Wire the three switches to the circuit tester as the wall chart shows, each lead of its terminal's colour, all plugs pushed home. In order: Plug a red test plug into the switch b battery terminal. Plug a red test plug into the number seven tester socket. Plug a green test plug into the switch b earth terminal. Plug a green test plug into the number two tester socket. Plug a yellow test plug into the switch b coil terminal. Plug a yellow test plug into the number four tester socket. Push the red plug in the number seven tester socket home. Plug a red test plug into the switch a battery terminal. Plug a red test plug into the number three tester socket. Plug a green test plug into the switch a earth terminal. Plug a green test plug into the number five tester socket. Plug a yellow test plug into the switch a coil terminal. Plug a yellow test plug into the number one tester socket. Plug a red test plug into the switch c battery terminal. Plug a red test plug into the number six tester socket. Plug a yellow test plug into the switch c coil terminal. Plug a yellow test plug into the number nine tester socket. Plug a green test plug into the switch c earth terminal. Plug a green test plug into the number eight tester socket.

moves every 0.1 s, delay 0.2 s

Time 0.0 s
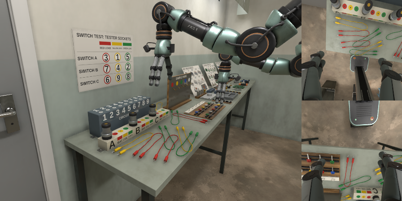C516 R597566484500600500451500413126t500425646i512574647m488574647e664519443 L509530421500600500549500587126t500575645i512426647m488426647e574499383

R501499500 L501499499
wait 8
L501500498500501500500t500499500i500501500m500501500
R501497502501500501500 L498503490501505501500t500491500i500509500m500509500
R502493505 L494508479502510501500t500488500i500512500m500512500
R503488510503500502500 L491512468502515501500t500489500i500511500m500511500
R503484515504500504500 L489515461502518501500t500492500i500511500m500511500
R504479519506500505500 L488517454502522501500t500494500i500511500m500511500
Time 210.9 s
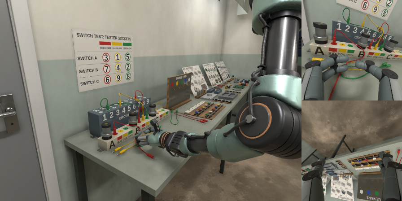C516 R657553499497589545412519456126t500425646i512574647m488574647e693550420 L488593426450528582579477557013t500516629i512485630m488485631e547533320

L499503496490513487500
L499503496485513484500
L500502496481513483500
L502500496480511484500
L502499495479508486500
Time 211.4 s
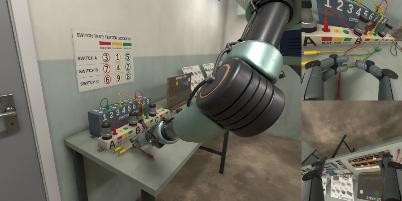C516 R657553499497589545412519456126t500425646i512574647m488574647e693550420 L488596424481560578584468545013t500516629i512485630m488485631e525517317

L504497493478504487500
L505495490474501489500
L507493487471498491500
L509489482469496493500
L511488479470494495500
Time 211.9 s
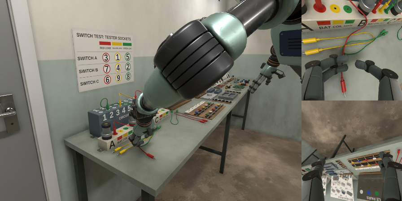C516 R657553499497589545412519456126t500425646i512574647m488574647e693550420 L491595418499591542579475556013t500516629i512485630m488485631e512507324

L512489479473494497500
L511494480478494498500
L510504483483495499500
L508511488488497499500
L505514495
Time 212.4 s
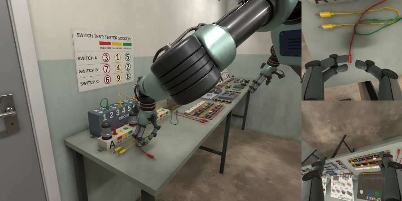C516 R657553499497589545412519456126t500425646i512574647m488574647e693550420 L495594407500600503571498570013t500516629i512485630m488485631e514516330

L502511498
L501505500
hold
hold
hold
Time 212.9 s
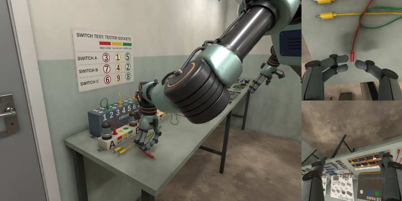C516 R657553499497589545412519456126t500425646i512574647m488574647e693550420 L496597407500600500571500570013t500516629i512485630m488485631e519522332

hold
L502508498500498500500
L503517498500497500500
L503520499
L502517500
L501513500
L501508499
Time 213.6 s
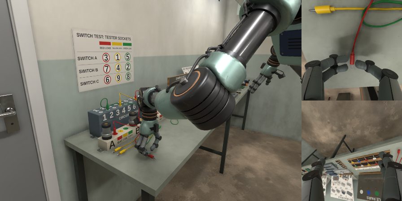C516 R657553499497589545412519456126t500425646i512574647m488574647e693550420 L496604406500600500569500572013t500516629i512485630m488485631e524528334

L501504499
L501502499
hold
hold
hold
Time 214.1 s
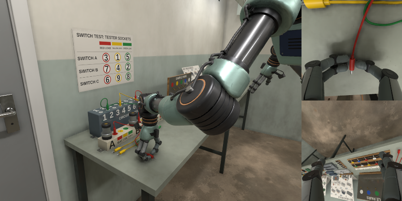C516 R657553499497589545412519456126t500425646i512574647m488574647e693550420 L496608406500600500569500572013t500516629i512485630m488485631e526530335

L500499500
hold
L500499500
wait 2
Lt500496500i500504500m500504500
Li500505500m500505500
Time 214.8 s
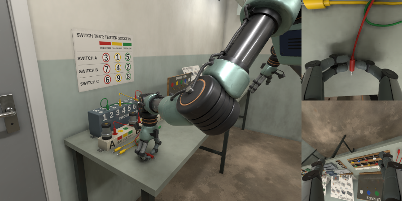C516 R657553499497589545412519456126t500425646i512574647m488574647e693550420 L496608407500600500569500572013t500516629i512485630m488485631e526530335

Lt500496500i500505500m500505500
Lt500501500i500501500m500501500
Lt500499499i500501499m500501499
Lt500497497i500502498m500502498
Lt500495497i500503498m500503498
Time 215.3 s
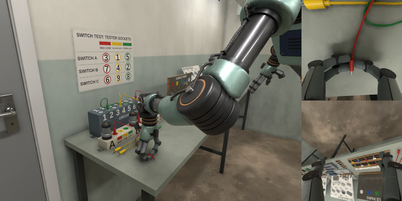C516 R657553499497589545412519456126t500425646i512574647m488574647e693550420 L496608407500600500569500572008t500514630i512489631m488488631e525530335

hold
Li500504499m500504499
L501497500t500496498
L501494500i500504498
L501491499t500495498m500504498
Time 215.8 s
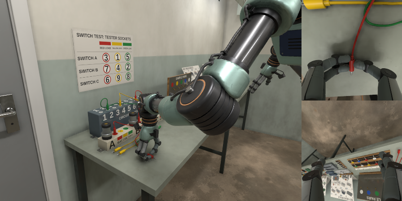C516 R657553499497589545412519456126t500425646i512574647m488574647e693550420 L496608407500600500569500572006t500512629i512489631m488489631e525530335

L501489499i500504498
L501486499
L501485499
L501490500
L500496500
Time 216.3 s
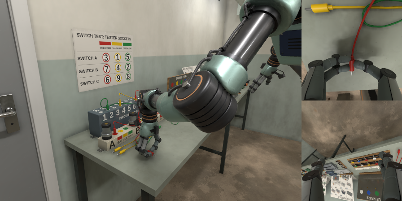C516 R657553499497589545412519456126t500425646i512574647m488574647e693550420 L496603406500600500570500572005t500512629i512490630m488489631e522526333

hold
hold
L501487503501501500500t500494497i500505497m500505497
L501475508503503500500t500489494i500509495m500509495
L501468516507505499500t500486491i500512493m500512493
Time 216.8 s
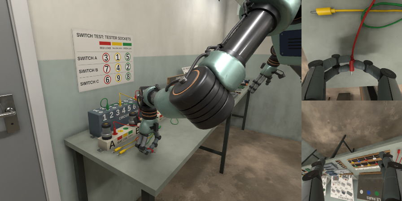C516 R657553499497589545412519456126t500425646i512574647m488574647e693550420 L496601407500600500569500572005t500512629i512490630m488489631e520524333

L502466525510508498500i500513493
L502463535514511497500t500486491m500512493
L501460542518513496500i500513492
L500460545520513497500
L500460547522513498500m500512493
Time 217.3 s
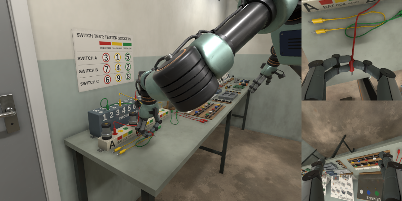C516 R657553499497589545412519456126t500425646i512574647m488574647e693550420 L497581423506598521580483557004t500511629i512490631m488490630e510513334

L499461548525513498500
L497463546527513499500
L494467542529511502500
L491472536530508504500
L486478529531503507500
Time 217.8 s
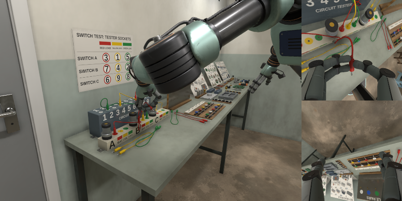C516 R657553499497589545412519456126t500425646i512574647m488574647e693550420 L496563446517582555589463528004t500511629i512490631m488490630e506509337

L481483522530499509500
L479487514528494512500
L479489509526490514500
L481492505522486515500
L481493504519484515500
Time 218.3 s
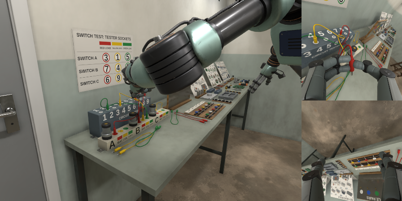C516 R657553499497589545412519456126t500425646i512574647m488574647e693550420 L487552460507545589595469508003t500511629i512490631m488490630e508510334

L483493502516482515500
L482493500515479516500
L484492500513479515500
L486493501510480512500
L486494501507481510500
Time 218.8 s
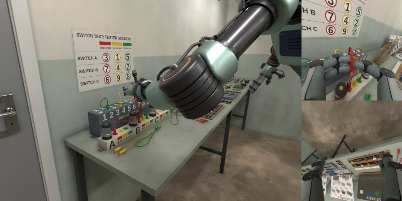C516 R657553499497589545412519456126t500425646i512574647m488574647e693550420 L475548462469512594594489532003t500511629i512490631m488490630e521526334

L483495502504479508500
L479496505501476506500
L472504510497475504500
L466515515493475501500
L467525518494481499500
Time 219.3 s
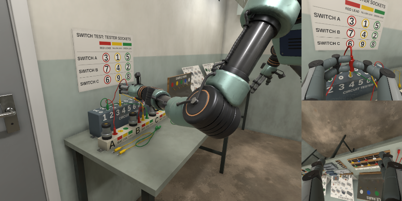C516 R657553499497589545412519456126t500425646i512574647m488574647e693550420 L464546464434497575575498566003t500511629i512490631m488490630e534540350

L473532518496490499500
L480531513
L487525507500499499500
L493519503i500514491m500512494
L497513501500500500500
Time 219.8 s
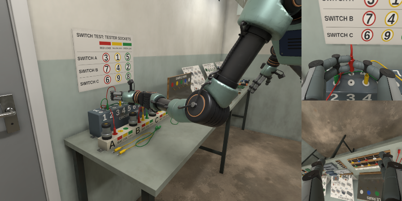C516 R657553499497589545412519456126t500425646i512574647m488574647e693550420 L449562473419503559559504581003t500511629i512490631m488490630e537543372

L499508501
hold
hold
hold
hold
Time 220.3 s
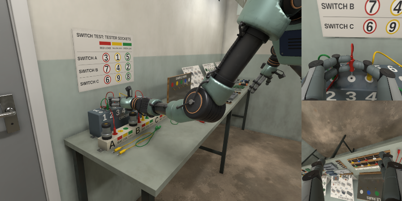C516 R657553499497589545412519456126t500425646i512574647m488574647e693550420 L448566474419503559559504581003t500511629i512490631m488490630e537543375

hold
L501499499
L501502498501500501500
L501505497
L501505498501500501500
L501503499
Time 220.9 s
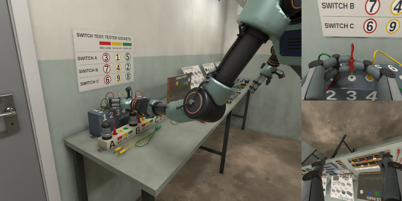C516 R657553499497589545412519456126t500425646i512574647m488574647e693550420 L448567473419501559559503581003t500511629i512490631m488490630e537543375

L501502499
L501502499
L500501499
hold
L499500500
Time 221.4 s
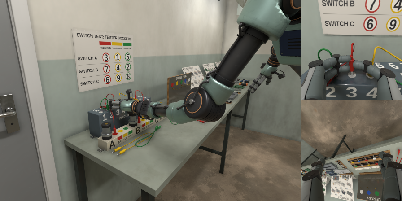C516 R658553499497589545412519456126t500425646i512574647m488574647e693550420 L448569473419501559559503581003t500511629i512490631m488490630e538543376

hold
L499500500
L500500499
L501501499
L501502499
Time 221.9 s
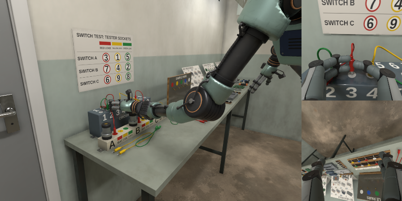C516 R658553499497589545412519456126t500425646i512574647m488574647e693550420 L448569473419501559559503581003t500511629i512490631m488490630e538543377

hold
hold
L500501499
hold
hold
L500506499
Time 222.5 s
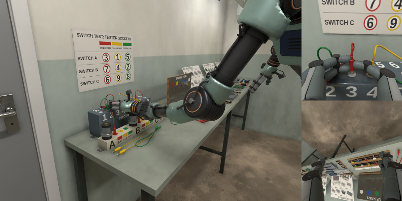C516 R658553499497589545412519456126t500425646i512574647m488574647e693550420 L448570473419501559559503581003t500511629i512490631m488490630e538542377

L501512500
L501515500
L501514500t500485490i500513492m500513492
L500516499
L500517499
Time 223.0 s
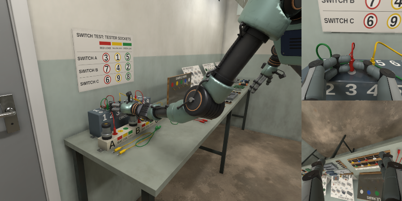C516 R658553499497589545412519456126t500425646i512574647m488574647e693550420 L448572474419500558558504581003t500511629i512490631m488490630e538542380

L501517499500500498500
L502518498
hold
L501517499
L501511499
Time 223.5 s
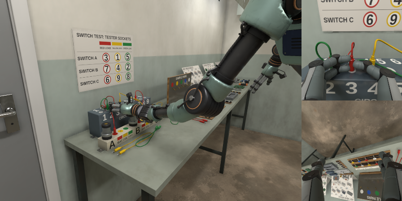C516 R659553498497589545412519456126t500425646i512574647m488574647e693550420 L448573474419499558558506581003t500511629i512490631m488490630e537541381

L501505499
L501502499
L501500499
hold
hold
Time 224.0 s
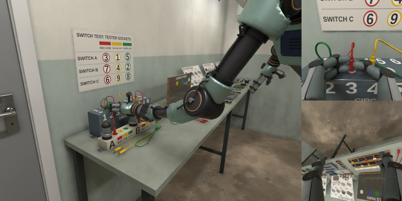C516 R658553499497589545412519456126t500425646i512574647m488574647e693550420 L448572474419501558558505581003t500511629i512490631m488490630e538542379

Lt500486490m500513493
Lt500490493i500509494m500509495
Lt500498498i500501498m500501498
Lt500505500i500496500m500496500
Lt500505501i500495500m500495500
Lt500506501i500495500m500495501
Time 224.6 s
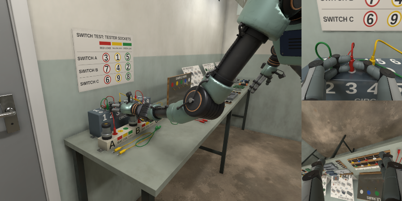C516 R658553499497589545412519456126t500425646i512574647m488574647e693550420 L448572474419501558558505581006t500512628i512489630m488489630e538542379

Li500497500m500494501
Lt500506502i500499500
L502501498m500493502
L506500495t500506502
L511500492t500506503m500493503
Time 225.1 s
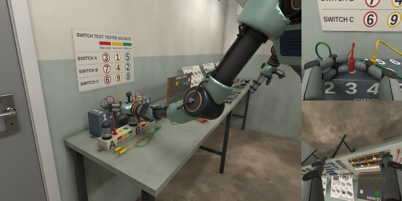C516 R658553499497589545412519456126t500425646i512574647m488574647e693550420 L448572473419501559558504581011t500514628i512484630m488488629e538542379

L519497486m500494502
L526493481t500498500
L534487476m500498500
L540482473t500497499m500503499
L545478469499501502500t500498499m500504499
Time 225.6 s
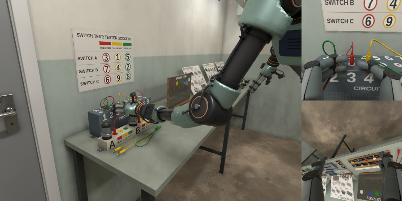C516 R657553499497589545412519456126t500425646i512574647m488574647e693550420 L456571467419501558558503581019t500519630i512484630m488480632e544546365

L547474468497504504500m500504499
L545471469492509510500
L540470474488515515500
L530478482485518518500
L523488489482520519500
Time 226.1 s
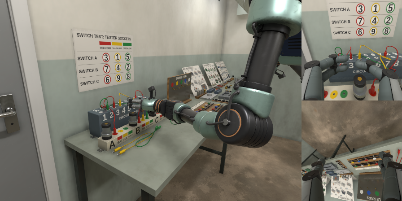C516 R658553499497589545412519456126t500425646i512574647m488574647e693550420 L479558451424499565564516575015t500516629i512484630m488484631e551543337

L516496495481520519500
L513501498482520518500
L512505501482521517500
L511507504481521515500
L509509508481522514500
